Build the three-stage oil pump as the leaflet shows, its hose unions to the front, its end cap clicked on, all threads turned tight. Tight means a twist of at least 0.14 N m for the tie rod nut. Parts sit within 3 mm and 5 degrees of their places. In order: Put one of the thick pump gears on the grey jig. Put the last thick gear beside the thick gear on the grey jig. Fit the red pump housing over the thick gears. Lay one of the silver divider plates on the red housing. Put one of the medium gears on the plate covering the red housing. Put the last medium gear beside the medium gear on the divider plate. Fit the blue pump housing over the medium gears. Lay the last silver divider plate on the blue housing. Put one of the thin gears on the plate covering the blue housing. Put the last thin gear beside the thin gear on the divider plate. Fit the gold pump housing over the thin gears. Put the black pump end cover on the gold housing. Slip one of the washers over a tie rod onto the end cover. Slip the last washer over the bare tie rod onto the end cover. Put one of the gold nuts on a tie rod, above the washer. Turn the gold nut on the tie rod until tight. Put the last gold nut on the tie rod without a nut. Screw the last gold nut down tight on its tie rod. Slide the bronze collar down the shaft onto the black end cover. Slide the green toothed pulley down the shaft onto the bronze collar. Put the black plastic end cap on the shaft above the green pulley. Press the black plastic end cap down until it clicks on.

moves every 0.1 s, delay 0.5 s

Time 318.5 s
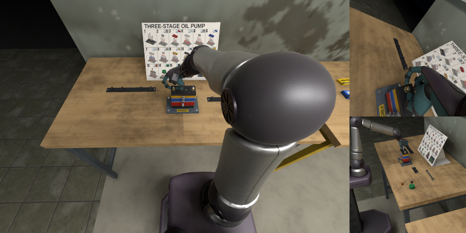C555 R502622373500600500428500569002t508534606i528559607m507545569r490542562l478540556e530532276

Rt507506496i495495496
Ri495495496
Rt506507496i496494496
Rt505508496
hold
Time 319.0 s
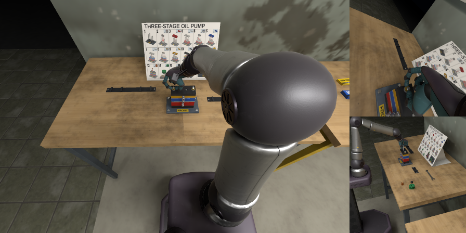C555 R502621373500600500428500569000t511536607i527555608m507545569r490542562l478540556e530532276

Rt504508496
R501500499t502499499i499501499
Rt502498499i499504499
Rt500497500
Rt497498500i503503500
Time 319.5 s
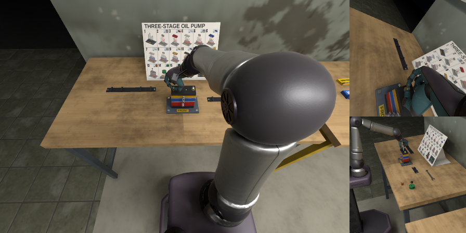C555 R502621373500600500428500569002t518535606i520558608m507545569r490542562l478540556e530532276

Rt492500500i507500500
Rt489502500i509497500
Ri507496500
Rt496504500i502495499
Rt502507499i497493498
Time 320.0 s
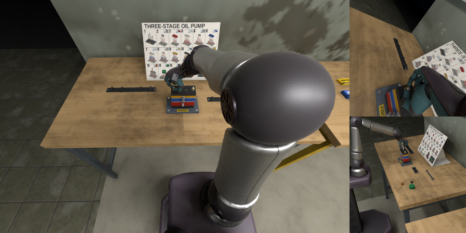C555 R502622373500600500428500569006t520532606i519562607m507545569r490542562l478540556e530532276

Rt506509498i495491497
Rt507507498
R501500499i496494497
hold
Rt506506496i495494496
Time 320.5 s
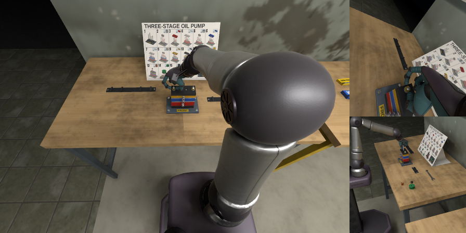C555 R502622373500600500428500569000t509536606i527556606m507545569r490542562l478540556e530532276

Rt507507496
Ri496494496
Rt506507496i497493496
hold
Rt504508496i499493496
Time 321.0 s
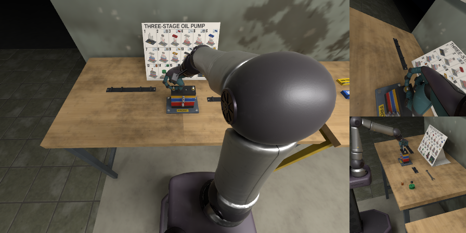C555 R502621373500600500428500569000t512535607i525556608m507545569r490542562l478540556e530532276

Rt502499499i499500499
Rt502498499i499503499
Rt502497499i499505499
Rt499498500i501504500
Rt494499500i505501500
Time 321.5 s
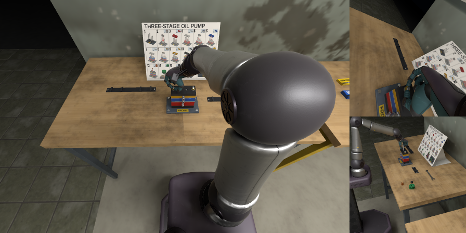C555 R502621373500600500428500569002t518535607i520558608m507545569r490542562l478540556e530532276

Rt490501500i509498500
Rt490502500i509496500
Rt494503501i505495500
Rt500506500i499493499
Rt505509498i495491497
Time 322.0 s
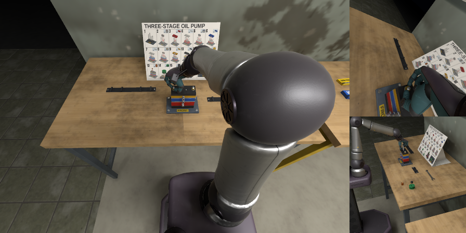C555 R502622373500600500428500569007t519532605i519563607m507545569r490542562l478540556e530532276

Rt506509497i495492497
Rt506506497
Rt506506497i496494497
Rt506506496
Rt506506496i495494496
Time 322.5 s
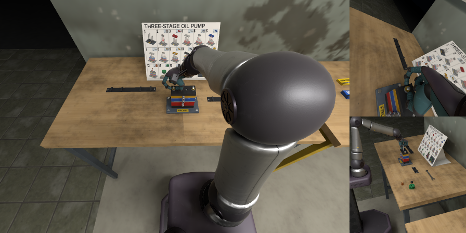C555 R503622373500600500428500569000t510536606i527555607m507545569r490542562l478540556e530532276

Rt506507496i495494496
Rt507507496
Ri498493496
Rt505508496i499493496
hold
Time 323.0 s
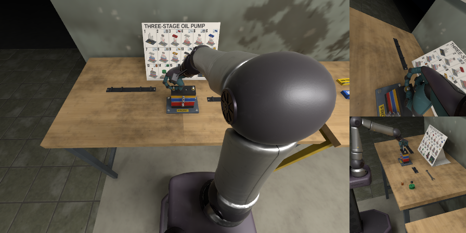C555 R502622373500600500428500569000t513535607i525556608m507545569r490542562l478540556e530532276

Rt501499499i498502499
Rt501497499i499505499
Rt499497499i500505499
Rt496498500i504502500
Rt491500500i508499500
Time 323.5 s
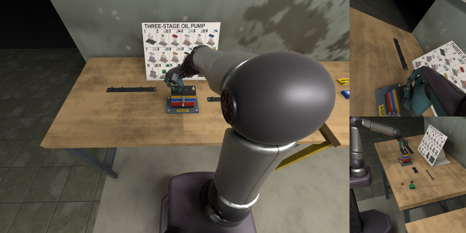C555 R502622373500600500428500569002t519534606i519558608m507545569r490542562l478540556e530532276

Rt490502501i510496500
Rt492503501i506496500
Rt498505500i501494499
Rt503508498i496492498
Rt506509497i495491497
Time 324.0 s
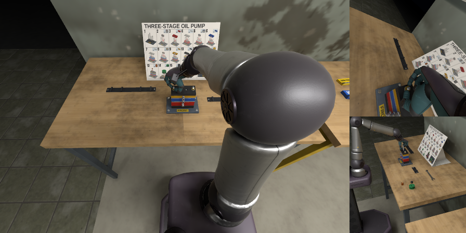C555 R502622373500600500428500569007t517532605i521562607m507545569r490542562l478540556e530532276

Rt506506498
Rt507506497i496494497
hold
Rt506506496i495494496
Rt506507496
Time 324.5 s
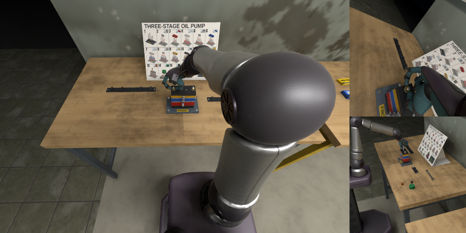C555 R502622373500600500428500569000t509536606i527555607m507545569r490542562l478540556e530532276

Rt507507496i496494496
Ri497494496
Rt505508496
Rt504508496
Rt502499499i499501499
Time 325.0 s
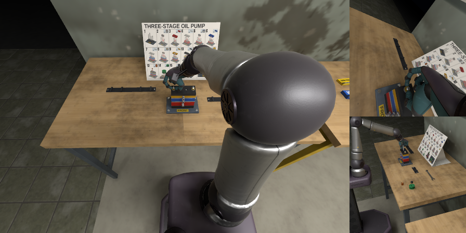C555 R502621373500600500428500569001t513535607i524557608m507545569r490542562l478540556e530532276

Rt502498499i499504499
Rt501497499
Rt498498500i502503500
Rt493499500i506500500
Rt490501501i509498500
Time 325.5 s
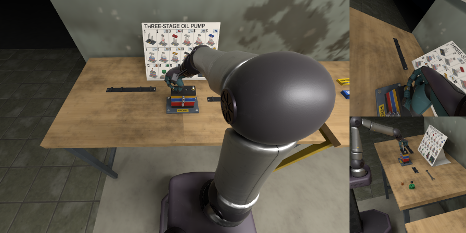C555 R503622373500600500428500569002t518535606i519558608m507545569r490542562l478540556e530532276

Rt490502500i508497500
Rt495504500i503495499
Rt501507499i498493498
Rt505509498i495491497
Rt507507498
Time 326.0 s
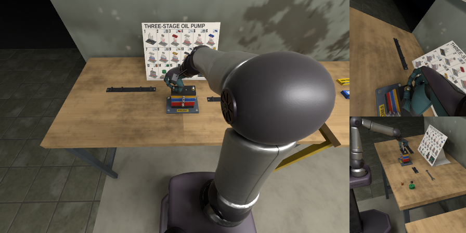C555 R502622373500600500428500569006t515532605i523562607m507545569r490542562l478540556e530532276

hold
Rt507506497i496494497
hold
Rt506506496
Rt506507496i496493496
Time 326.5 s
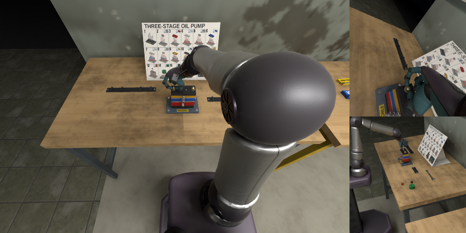C555 R502622373500600500428500569000t509536606i526556607m507545569r490542562l478540556e530532276

Rt506507496
Rt506507496i497493496
hold
Rt502499499i498500499
Ri499503499
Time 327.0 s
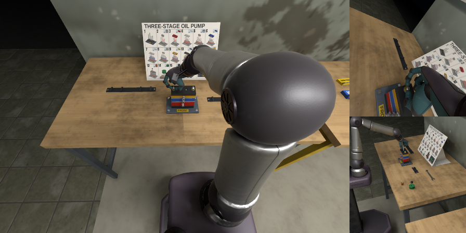C555 R503621373500600500428500569001t514535607i524557608m507545569r490542562l478540556e530532276

Rt502497499i499505499
R501500499t500498500i501504500
Rt495499500i504502500
Rt490501500i508498500
Rt489502500i509496500
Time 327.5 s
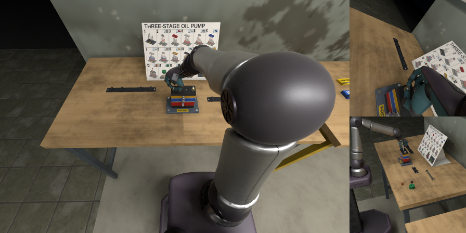C555 R502622373500600500428500569002t519534606i519558608m507545569r490542562l478540556e530532276

Rt493503500i505495500
Rt499505500i500494499
Rt504508498i496492497
Rt506509498i495491497
Rt506506498i496494497
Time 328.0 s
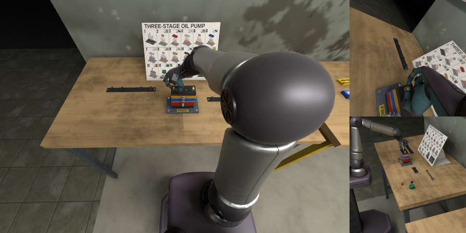C555 R502622373500600500428500569005t513533606i525562607m507545569r490542562l478540556e530532277

Rt507506497
Ri496494496
Rt507507496i496494496
Rt507507496i496494496
Ri496494496
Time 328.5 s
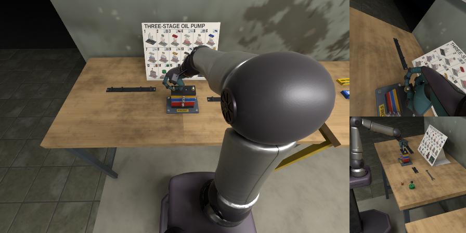C555 R502622373500600500428500569000t510536607i527555608m507545569r490542562l478540556e530532277

Rt506507496i496493496
hold
Ri499493496
Rt502499499i500501499
Rt502498499i500504499
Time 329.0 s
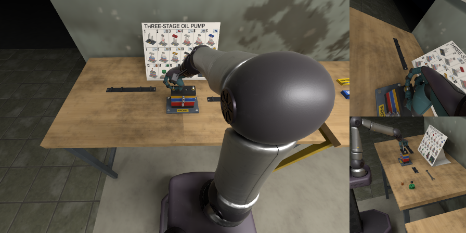C555 R502622373500600500428500569001t515535607i523557608m507545569r490542562l478540556e530532277

Rt501497499i500505499
Rt497498500i503503500
Rt492500500i507500500
Rt489502500i509497500
Rt491503500i507496500
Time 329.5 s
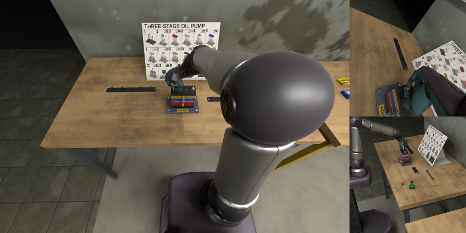C555 R502622373500600500428500569003t519534606i518559608m507545569r490542562l478540556e530532277

Rt496504500i502495500
Rt502507499i497492498
Rt506509498i495491497
Rt507506498
Ri496494497
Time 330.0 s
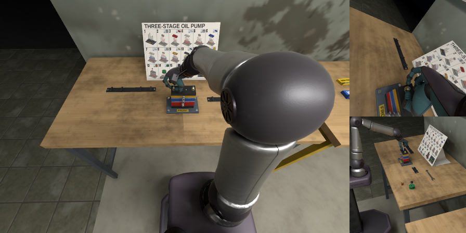C555 R502622373500600500428500569004t509534606i528560607m507545569r490542562l478540556e530532277

hold
Rt506506497i496494496
Rt506507496i496494496
Rt507507496i496494496
hold
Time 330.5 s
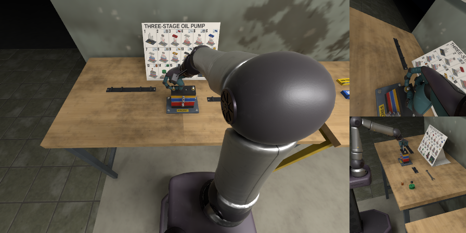C555 R503622373500600500428500569000t511536607i526556608m507545569r490542562l478540556e530532277

Rt505507496i498493496
hold
Rt502499499i498500499
Rt502498499i498503499
Rt502497499i499505499
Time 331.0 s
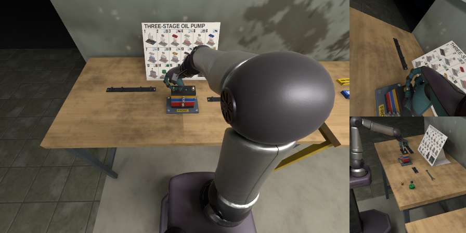C555 R502622373500600500428500569001t516535607i521558608m507545569r490542562l478540556e530532277

Rt499498500i501504500
Rt494499500i506501500
Rt490501500i509498500
Rt490502501i509496500
Rt494503500i504495499
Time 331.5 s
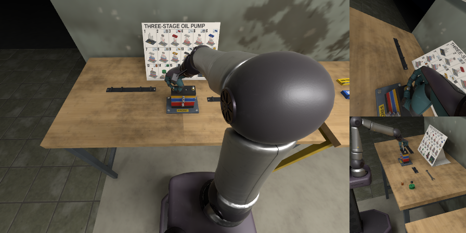C555 R502622373500600500428500569004t519533606i518560607m507545569r490542562l478540556e530532277

Rt500506499i499493498
Rt505509498i495491497
Rt506509497i495492497
Rt506506498i496494498
Rt506506497
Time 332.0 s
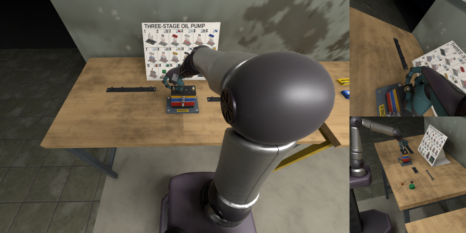C555 R502622373500600500428500569004t509533606i528560607m507545569r490542562l478540556e530532277

Rt507506497i496494497
Ri496494496
Rt506507496i495494496
Rt506507496
Ri497493496
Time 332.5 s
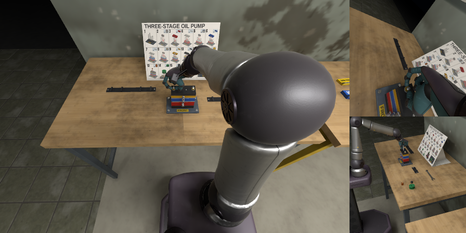C555 R502622373500600500428500569000t511536607i526556608m507545569r490542562l478540556e530532277

Rt504508496i499493496
hold
Rt501499499i499502499
Rt501497499i499505499
Rt500497499i500505499
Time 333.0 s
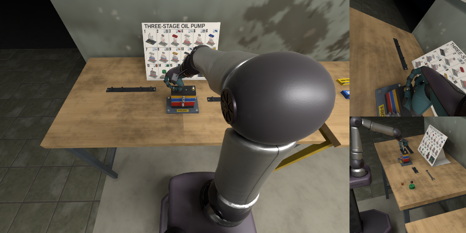C555 R502622373500600500428500569002t518535607i520558608m507545569r490542562l478540556e530532277

Rt496498500i504503500
Rt492500500i508499500
Rt490502500i510496500
Rt492503500i506495500
Rt498505500i501494499
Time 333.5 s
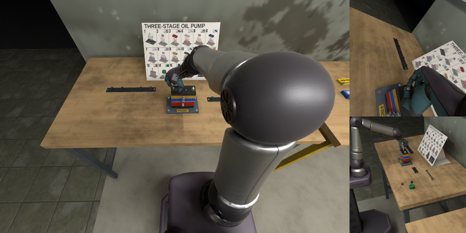C555 R502622373500600500428500569005t519533606i518561607m507545569r490542562l478540556e530532277

Rt503508499i496492498
Rt506509498i495491497
Rt506506498i496494498
Rt507506497i496494497
hold
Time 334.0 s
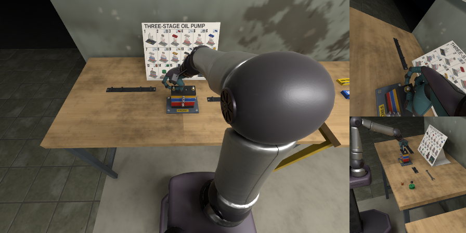C555 R502622373500600500428500569002t509534606i528558607m507545569r490542562l478540556e530532277

Rt507506496i496494496
R501501498i496494496
Rt506507496i496494496
Rt505507496i496494496
Rt505507496
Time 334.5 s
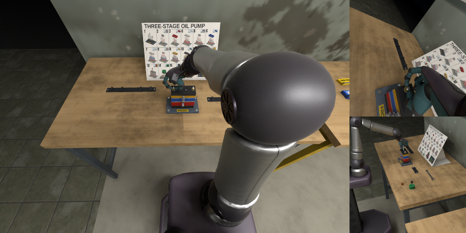C555 R502622373500600500428500569000t512535607i526556608m507545569r490542562l478540556e530532277

hold
Rt502499499i500501499
Rt502498499i500504499
Rt501497500
Rt498498500i502503500
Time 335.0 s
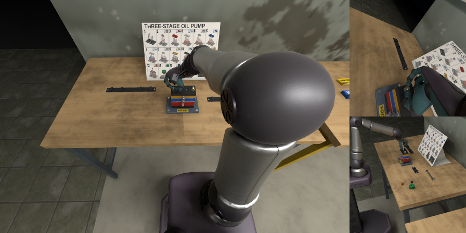C555 R502622373500600500428500569002t517535606i519558608m507545569r490542562l478540556e530532276

Rt493499500i506500500
Rt489501500i509498500
Rt490502500i508497500
Rt495504500i503495500
Rt502507499i499493499
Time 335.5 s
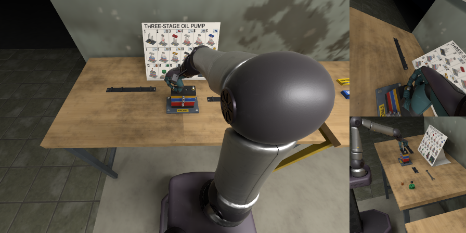C555 R502622373500600500428500569006t520532606i518562607m507545569r490542562l478540556e530532277

Rt505509498i495491497
Rt507507498
Ri496494497
hold
Rt506506497i496494496
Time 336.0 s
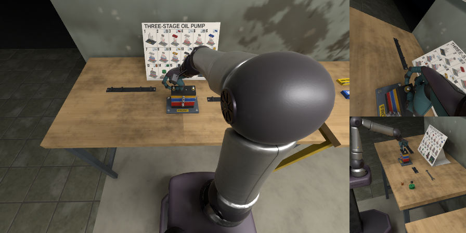C555 R502622373500600500428500569002t508534606i528558607m507545569r490542562l478540556e530532277

Rt506506497i495494496
Rt507506496
Rt506507496i496493496
Rt506507496
hold
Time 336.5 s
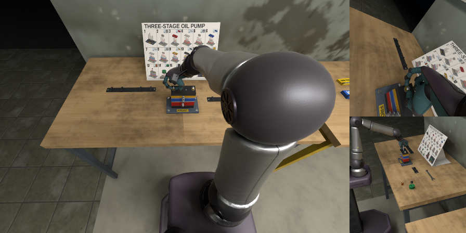C555 R503622373500600500428500569000t512536607i526556608m507545569r490542562l478540556e530532277

Rt502499499i499500499
Ri499502499
Rt501497499i499505499
Rt500498500i501504500
Rt496499500i505502500
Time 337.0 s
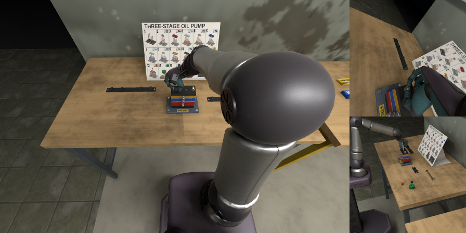C555 R503622373500600500428500569002t518535606i519558608m507545569r490542562l478540556e530532277

Rt491501500i509498500
Rt489502501i509496500
Rt493502501i505495500
Rt499505500i500494499
Rt504508498i496492497
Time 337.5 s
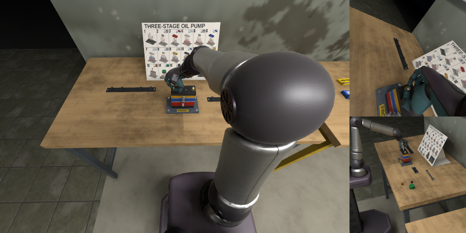C555 R503622373500600500428500569006t519532605i519563607m507545569r490542562l478540556e530532277

Rt506509497i495491497
Rt506506498i496494498
Rt506506497i496494497
Rt506506496i495494496
Rt506506496
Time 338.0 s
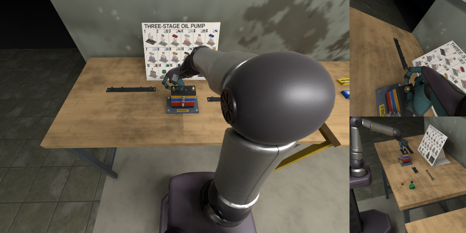C555 R502622373500600500428500569000t509536606i527556607m507545569r490542562l478540556e530532277

Rt507507496i496494496
Ri497494496
Rt505508496i497493496
Rt504507496
hold
